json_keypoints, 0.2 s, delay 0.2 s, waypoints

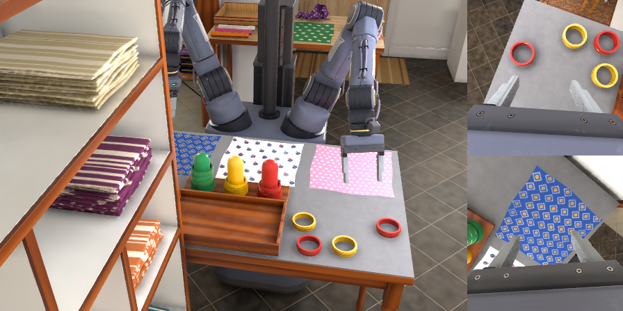R 348 -295 182, 9 -11 -99, -77 -64 0, 84. L 550 347 124, 48 13 -87, 26 -97 0, 84. Base. Camera 1716 233 940, -82 -18 -55, -20 98 -2
{"right": {"points": [336.8, -281.6, 300.8, 387.5, -261.5, 182.0, 308.1, -328.3, 182.1]}, "left": {"points": [493.4, 330.9, 228.4, 563.8, 296.4, 123.8, 536.9, 396.8, 124.2]}, "base": [0.0, 0.0, 0.000]}

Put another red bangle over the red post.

{"right": {"points": [336.9, -282.2, 300.6, 387.4, -262.0, 181.8, 308.1, -328.8, 181.9]}, "left": {"points": [513.8, 393.9, 198.5, 585.0, 359.0, 94.4, 558.0, 459.5, 94.3]}, "base": [0.3, 0.4, 0.000]}
